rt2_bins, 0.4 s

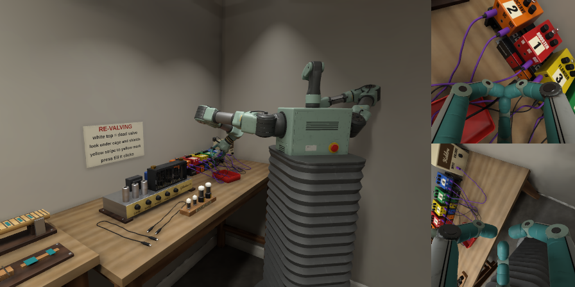R 471 -139 287, 42 38 -82, -61 -56 -57, 20, tips 0 -18 133, 15 9 132, -15 9 133. L 479 414 124, 20 63 -75, 61 52 60, 2, tips 0 9 130, 6 -2 134, -11 -3 133. Base. Camera -987 567 482, 98 -11 -17, -12 -99 1

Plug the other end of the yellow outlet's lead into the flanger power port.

0 132 191 82 128 128 128 218 128 128 128 128 128 128 128 128 128 161 118 123 164 167 132 255 128 128 128 128 128 128 128 128 128 128 128 128
